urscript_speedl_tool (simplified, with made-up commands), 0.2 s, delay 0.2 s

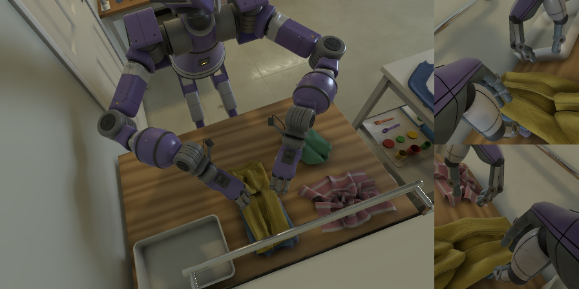R -17 756 238, 18 97 -13, 83 -22 -52, 31, tips 15 24 125, 21 70 125, 4 70 125, -13 71 122. L 108 756 281, -8 97 -21, 35 22 91, 31, tips 15 -24 124, 21 -70 126, 4 -70 125, -13 -70 122. Base. Camera 872, -10 86 50, 99 11 0

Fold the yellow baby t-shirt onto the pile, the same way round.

right: speedl(in_tool([0.088, -0.108, 0.013, 0.24, 0.01, 0.07]), a=5)
right: rq_move(169)
right: set_thumb([0.000, 0.000, 0.000])
right: set_index([0.000, 0.000, 0.000])
right: set_middle([0.000, 0.000, 0.000])
right: set_ring([0.000, 0.000, 0.000])
left: speedl(in_tool([0.084, 0.111, 0.012, -0.24, -0.01, 0.00]), a=5)
left: rq_move(171)
left: set_thumb([0.000, 0.000, 0.000])
left: set_index([0.000, 0.000, 0.000])
left: set_middle([0.000, 0.000, 0.000])
left: set_ring([0.000, 0.000, 0.000])
set_base([0.000, 0.000, 0.00])
